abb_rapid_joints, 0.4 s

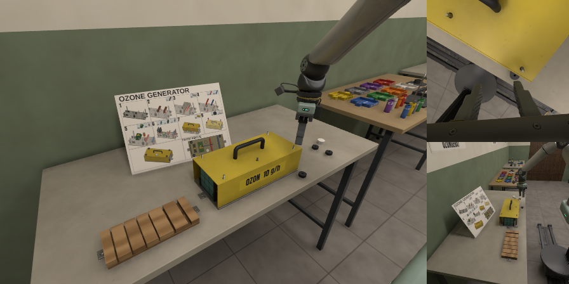R joints 7 29 -7 106 11 51 124, 507 -82 166, -8 12 -99, 57 -81 -14, 45. Torso joints 574. Base. Camera 129 468 511, 74 -44 -51, -52 -85 -1
MoveAbsJ [7.4,29.3,-6.6,106.3,11.0,51.4,124.1], vmax, fine, tool0;
g_MoveTo 45.4;
Set_torso [573.6];
Set_base [0.0,0.0,0.0];

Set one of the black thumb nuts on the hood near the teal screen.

MoveAbsJ [6.4,33.1,-12.7,119.6,14.4,28.9,134.3], vmax, fine, tool0;
g_MoveTo 48.4;
Set_base [0.0,-0.1,0.0];
